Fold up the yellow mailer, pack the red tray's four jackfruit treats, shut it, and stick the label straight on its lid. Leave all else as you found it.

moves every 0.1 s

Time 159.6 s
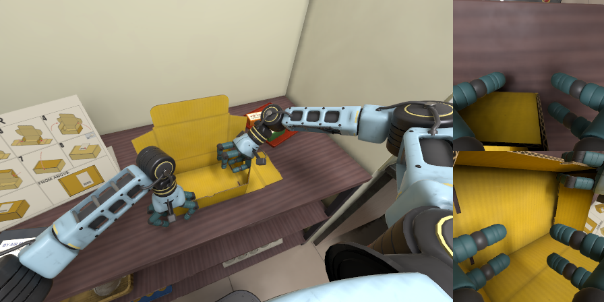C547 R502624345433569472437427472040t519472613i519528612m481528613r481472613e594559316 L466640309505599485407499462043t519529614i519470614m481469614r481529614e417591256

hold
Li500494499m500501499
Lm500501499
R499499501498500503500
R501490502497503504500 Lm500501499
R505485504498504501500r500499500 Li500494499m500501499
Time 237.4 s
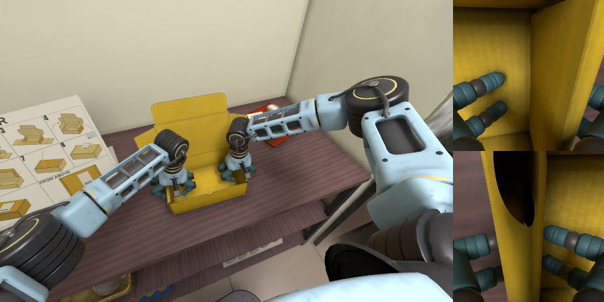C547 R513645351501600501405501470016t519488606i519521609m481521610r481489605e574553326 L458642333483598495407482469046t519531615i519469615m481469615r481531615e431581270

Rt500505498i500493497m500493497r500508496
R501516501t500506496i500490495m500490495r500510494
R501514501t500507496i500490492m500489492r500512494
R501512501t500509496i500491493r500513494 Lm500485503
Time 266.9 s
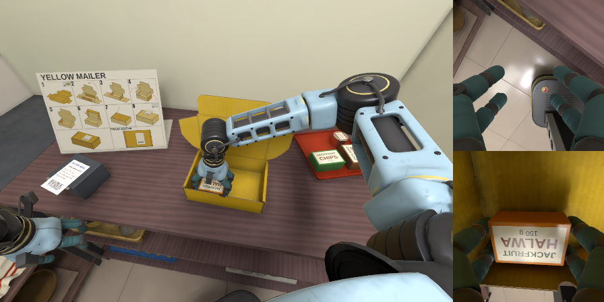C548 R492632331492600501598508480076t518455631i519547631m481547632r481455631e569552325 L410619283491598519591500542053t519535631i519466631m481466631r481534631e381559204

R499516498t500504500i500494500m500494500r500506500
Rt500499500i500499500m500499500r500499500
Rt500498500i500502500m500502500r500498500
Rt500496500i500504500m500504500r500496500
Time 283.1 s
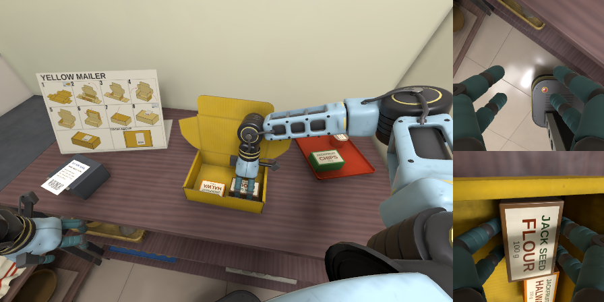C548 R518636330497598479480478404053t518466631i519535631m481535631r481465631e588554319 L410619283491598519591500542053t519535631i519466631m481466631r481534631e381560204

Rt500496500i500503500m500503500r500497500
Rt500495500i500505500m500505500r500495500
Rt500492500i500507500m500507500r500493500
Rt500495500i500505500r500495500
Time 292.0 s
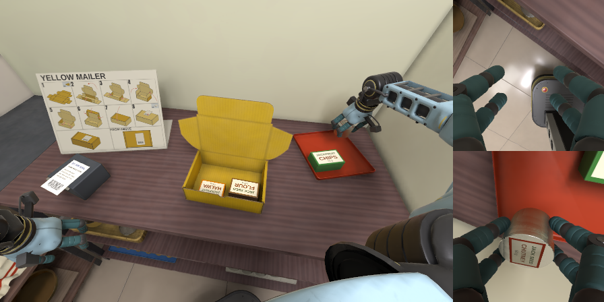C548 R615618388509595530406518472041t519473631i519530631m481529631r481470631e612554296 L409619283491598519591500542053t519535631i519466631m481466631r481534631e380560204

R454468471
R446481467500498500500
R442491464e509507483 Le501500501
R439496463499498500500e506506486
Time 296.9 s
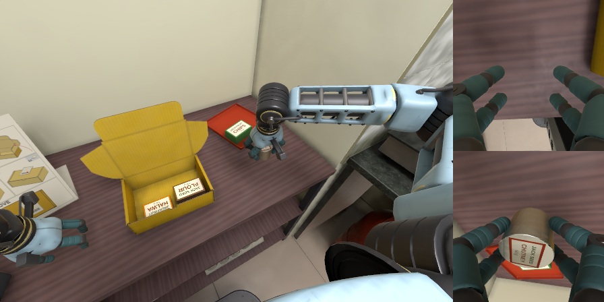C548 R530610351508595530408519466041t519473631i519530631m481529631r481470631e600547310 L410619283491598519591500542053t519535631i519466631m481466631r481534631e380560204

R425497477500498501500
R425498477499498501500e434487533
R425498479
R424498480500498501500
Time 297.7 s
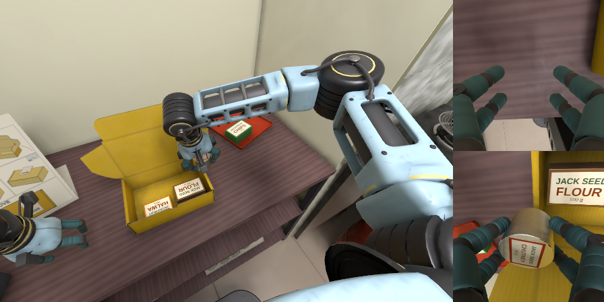C548 R482610341508595530409519463041t519473631i519530631m481529631r481470631e556543326 L410619283491598519591500542053t519535631i519466631m481466631r481534631e381560204

R434512505
R448517506
R468515504
R485509503
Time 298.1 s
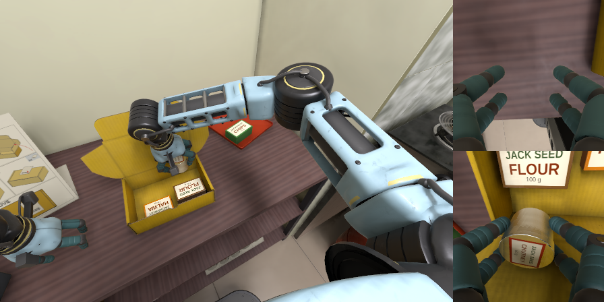C548 R466615342508595529409519462041t519473631i519530631m481529631r481470631e538547324 L410619283491598519591500542053t519535631i519466631m481466631r481534631e381559204

hold
hold
hold
hold
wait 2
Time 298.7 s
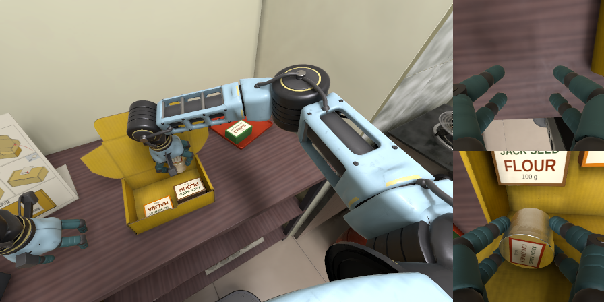C548 R465616343507595530409518462041t519473631i519530631m481529631r481470631e537548324 L410619283491598519591500542053t519535631i519466631m481466631r481534631e381559204

R503499500
R503500500
hold
R502500500
hold
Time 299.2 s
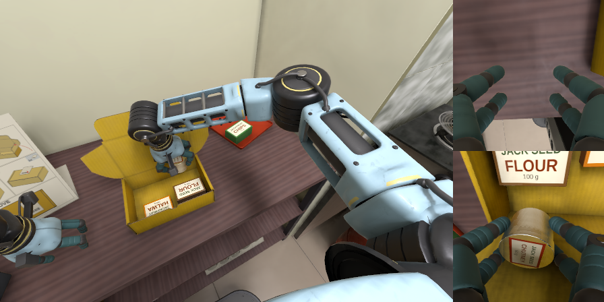C548 R465616343507595530409518462041t519473631i519530631m481529631r481470631e537548324 L410619283491598519591500542053t519535631i519466631m481466631r481534631e381559204

hold
R502504497
R502510494500499500500e499503500
R503518494i501486497m501487497r501513497e498506500
R502524495e495508499
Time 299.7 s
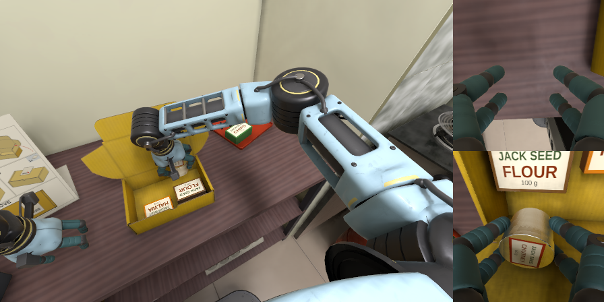C548 R466620342507595530410519461041t519473631i519530631m481529631r481470631e537549324 L410619283491598519591500542053t519535631i519466631m481466631r481534631e381560204

R501528498
R500529501
R500529502
R501529502
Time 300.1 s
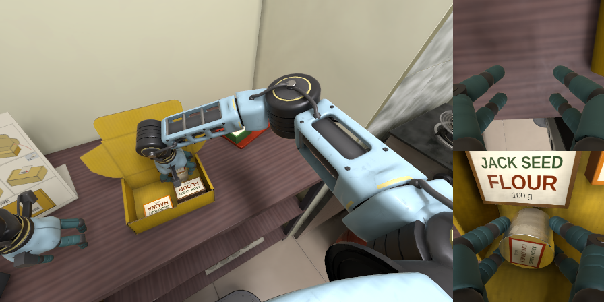C548 R465628342507595530410519461041t519473631i519530631m481529631r481470631e535552323 L410618283491598519591500542053t519535631i519466631m481466631r481534631e381559204

R501526502
R502522502t500506498i501490498m501490498r501510498
R502514502t500502500i500497500m500497500r500503500
R502507501t500499500i500501500m500501500r500499500
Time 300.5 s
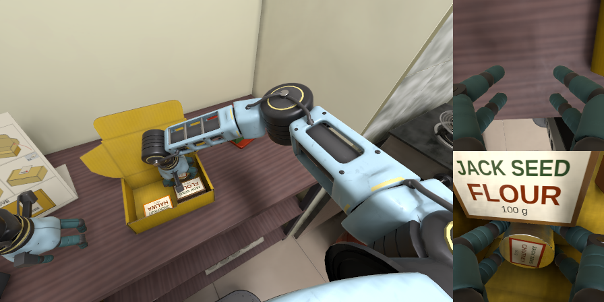C548 R466635343507595530410519461042t519472631i519531631m481529631r481470631e534556323 L410618283491598519591500542053t519535631i519466631m481466631r481534631e381559204

Rt500497500i500503500m500503500r500497500
Rt500496500i500504500m500504500r500496500
hold
Rr500499500
Rt500498500i500499500
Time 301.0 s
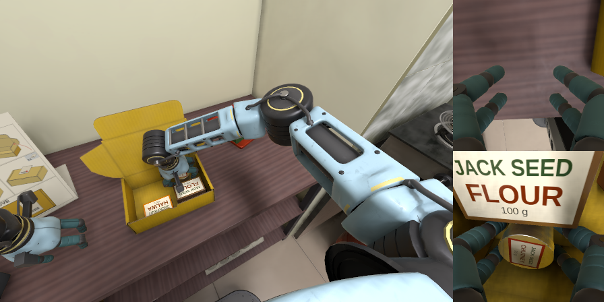C548 R466636343507595530410518461050t519468631i519534631m481533631r481466631e534556323 L410618283491598519591500542053t519535631i519466631m481466631r481534631e381559204

Rt500498500i500499500
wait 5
R501488499
R501477499
R501468499
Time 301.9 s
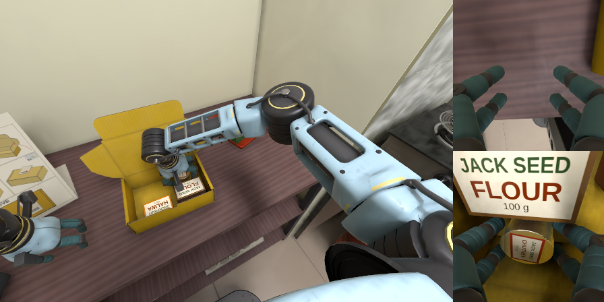C548 R465634343507595530410518461051t519467631i519534631m481533631r481466631e534555323 L410618283491598519591500542053t519535631i519466631m481466631r481534631e381559204

R502465498
R503461497
R507458495
R520456492499498501500
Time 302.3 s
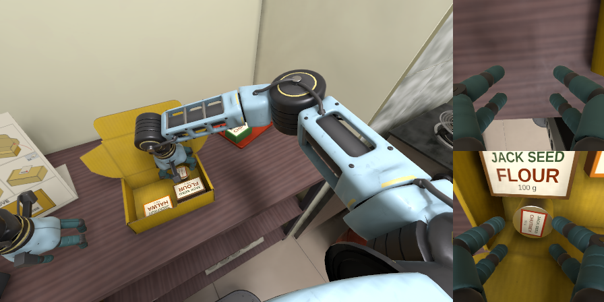C548 R466623343506595530410518461051t519467631i519534631m481533631r481466631e537549324 L410618283491598519591500542053t519535631i519466631m481466631r481534631e381559204

R534457491499495502500t500494500i500506500m500506500r500494500
R552467494498493503500t500482500i500518500m500518500r500483500
R563479501498492504500t500471500i500529500m500529500r500471500e572486503
R567490512497492504500t500474500i500526500m500527500r500474500
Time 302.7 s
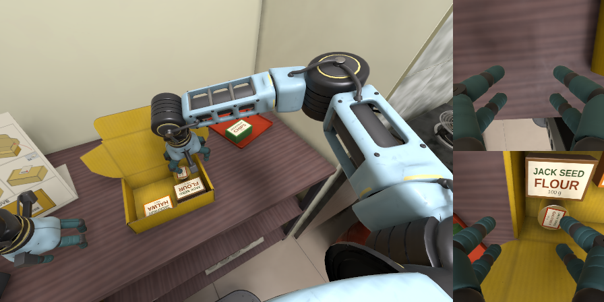C548 R476610341502596529411516456070t519456631i519542631m481542632r481458631e554543326 L410618283491598519591500542053t519535631i519466631m481466631r481534631e381559204

R565496524497491503500i500519499m500519499r500481499
R559499537497491503500i500509499r500491499
R553500547497491503500
R546501555497492503500
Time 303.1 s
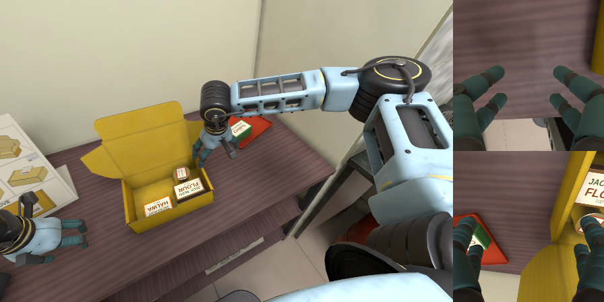C548 R497610351494596526416509446112t519435631i519565631m481565631r481434631e575544323 L410619283491598519591500542053t519535631i519466631m481466631r481534631e381560204

R540500560498492503500
R534500564498492503500
R529500566498491504500
R524501568498491504500
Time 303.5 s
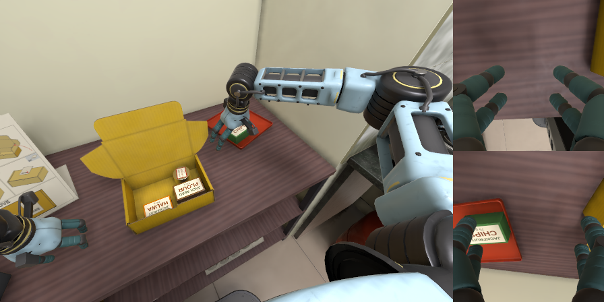C548 R508610370488597521421504438112t519435631i519566631m481566631r481434631e581547321 L410619283491598519591500542053t519535631i519466631m481466631r481534631e381560204

R521501569498491504500
R518503569498492503500
R517507566498492503500
R513517552499494502500
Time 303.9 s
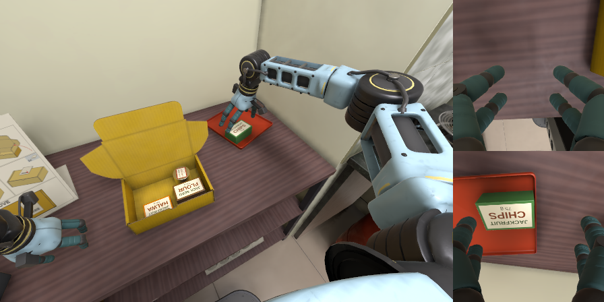C548 R515611392483597516428499431112t519435631i519566631m481566631r481434631e573550324 L410618283491598519591500542053t519535631i519466631m481466631r481534631e381560204

R509524536500496502500
R504522518501498501500
R502513508
hold
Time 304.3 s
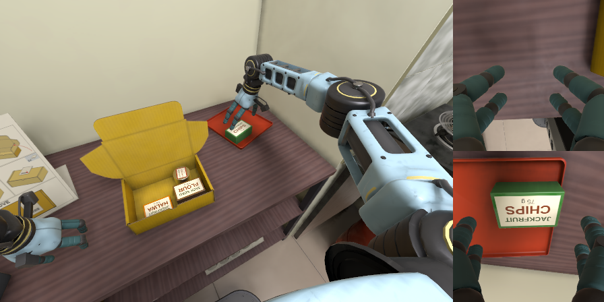C548 R517617401480597514430497428112t519435631i519566631m481566631r481434631e564555326 L410619283491598519591500542053t519535631i519466631m481466631r481534631e381559204

R500501499
hold
hold
R499506499
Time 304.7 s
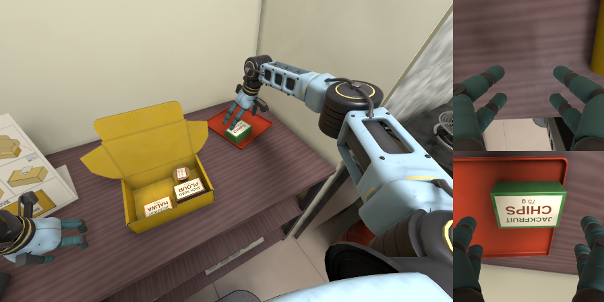C548 R517618402480597515430497428112t519435631i519566631m481566631r481434631e563555326 L410619283491598519591500542053t519535631i519466631m481466631r481534631e381559204

R498512498
R497521498
R497526498
R498529498
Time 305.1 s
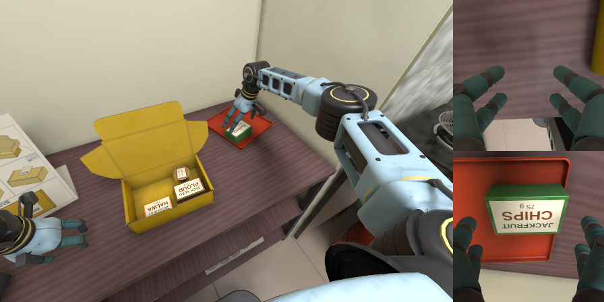C548 R516622402480597515430497428112t519435631i519566631m481566631r481434631e562558326 L410619283491598519591500542053t519535631i519466631m481466631r481534631e381559204

R499529498501500500500
R500527498
R501522499
R501515499
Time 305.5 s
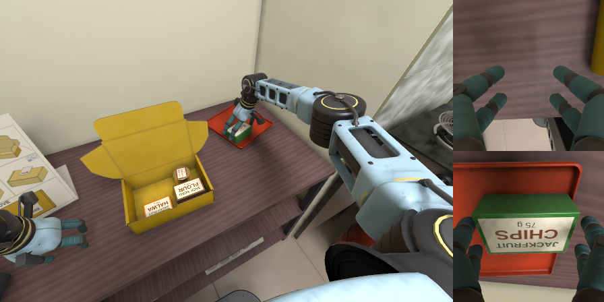C548 R516631402481597516430497428112t519435631i519566631m481566631r481434631e560562326 L410619283491598519591500542053t519535631i519466631m481466631r481534631e381559204

R500507499
hold
Rt500505500i500494500m500495500r500505500
hold
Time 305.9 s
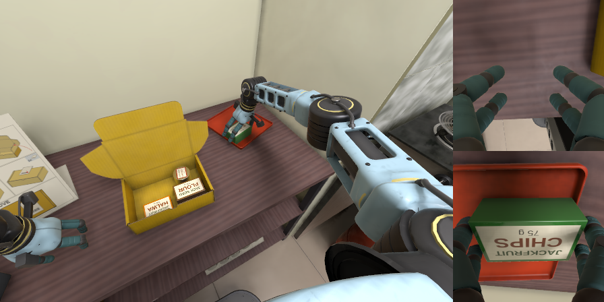C548 R515634402480597516430498428112t519435631i519565631m481565631r481435631e559563326 L410619283491598519591500542053t519535631i519466631m481466631r481534631e381559204

Rt500505500m500495500r500505500
Rt500498500i500501500m500495500r500505500
Rm500495500r500505500
Rm500495500r500505500
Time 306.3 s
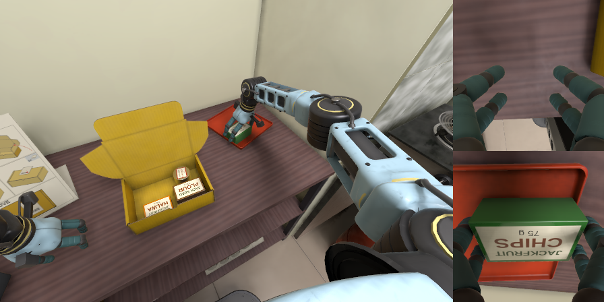C548 R515634402481597516430498428111t519436631i519564630m481559631r481441631e559563326 L410619283491598519591500542053t519535631i519466631m481466631r481534631e381559204

Rt500504501i500494502m500497501r500503501
Rt500508502i500488503m500492503r500508503
Rt500512502i500483503m500486503r500514503
Ri500484503m500485503r500516503
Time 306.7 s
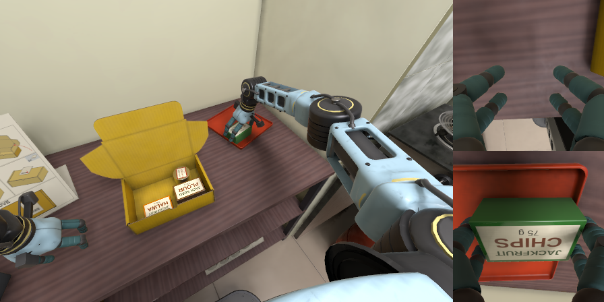C548 R515634402481597516430498428104t519440632i519560632m481557632r481442632e559563326 L410619283491598519591500542053t519535631i519466631m481466631r481534631e381559204

hold
Rm500486502
Rr500515502
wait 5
R500499497
hold
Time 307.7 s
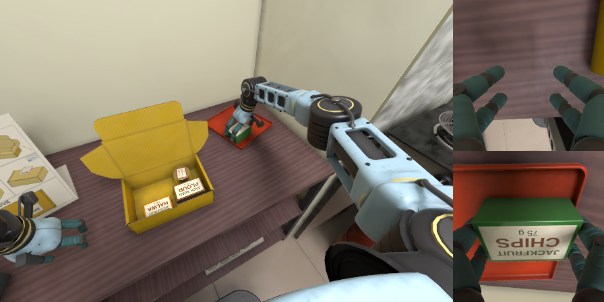C548 R515634402480597516430498428095t519444632i519555633m481553633r481445632e559563326 L410619283491598519591500542053t519535631i519466631m481466631r481534631e381559204

hold
hold
hold
R501484499
R501468498
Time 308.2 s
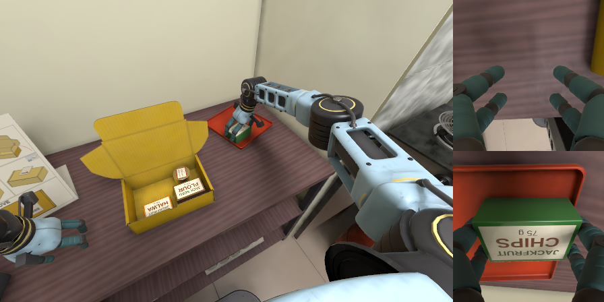C548 R515634401480597516430498428094t519444632i519555633m481553633r481445632e560563326 L410619283491598519591500542053t519535631i519466631m481466631r481534631e381559204

R500449494500501500500
R498439486500503500500e523467500
R494443470500504500500e533466495
R490455453500506500500
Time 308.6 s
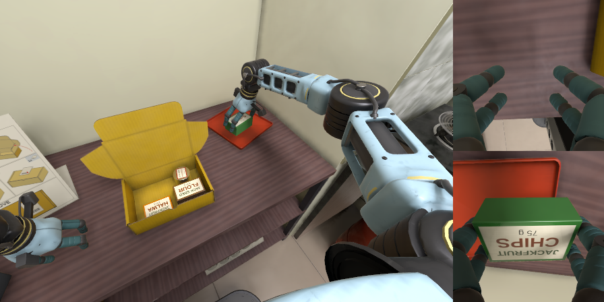C548 R515617398481597517429498430094t519444632i519554633m481553633r481445632e567554325 L410619283491598519591500542053t519535631i519466631m481466631r481534631e381560204

R487472438499506500500
R485485430499507500500t500505501i500492501m500491501
R483493427499507500500
R480497426499507500500
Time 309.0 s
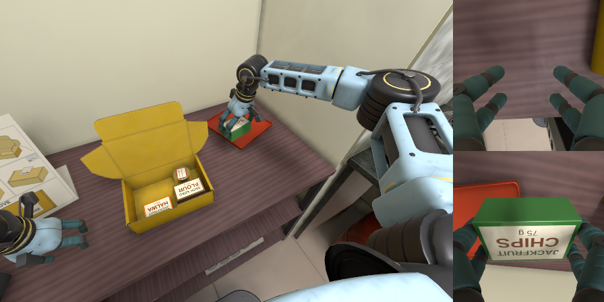C548 R510610379483597519424499435093t519445632i519554633m481553633r481445632e580548322 L410619283491598519591500542053t519535631i519466631m481466631r481534631e381560204

R475498427498507501500
R470498430498506501500
R464499433498506501500e488492504
R458499437499506500500
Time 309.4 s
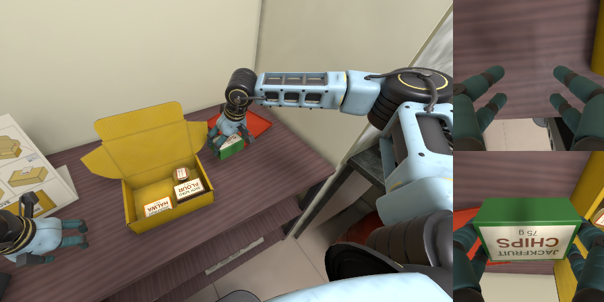C548 R502610357484597519419498441093t519445632i519554633m481553633r481445632e582547321 L410619283491598519591500542053t519535631i519466631m481466631r481534631e380560204

R450500444499507500500
R443500451499507500500
R436501462499507501500
R432502472499507501500
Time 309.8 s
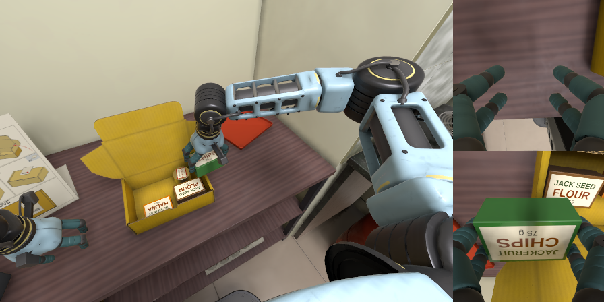C548 R485610341486597520415498448093t519445632i519554633m481552633r481446632e568544325 L410619283491598519591500542053t519535631i519466631m481466631r481534631e381560204

R429503480499506501500
R427503484500506501500e424502498
R426504486500505501500
R428505487
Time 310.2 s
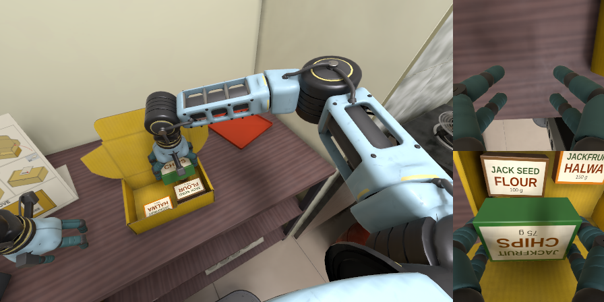C548 R462611335488597520411498454093t519445632i519554633m481552633r481446632e545545325 L410619283491598519591500542053t519535631i519466631m481466631r481534631e381560204

R437510490500502501500
R450515492
R469514495
hold
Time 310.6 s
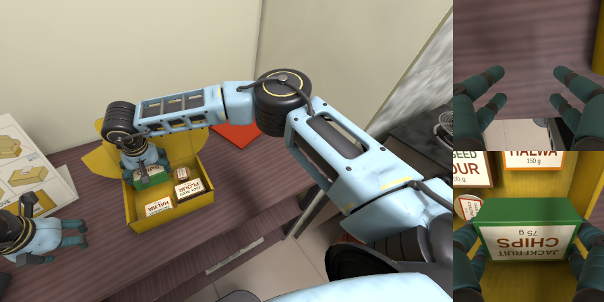C548 R445615333488597520410498456093t519445632i519554633m481552633r481446632e527548320 L410619283491598519591500542053t519535631i519466631m481466631r481534631e381560204

hold
hold
hold
hold
hold
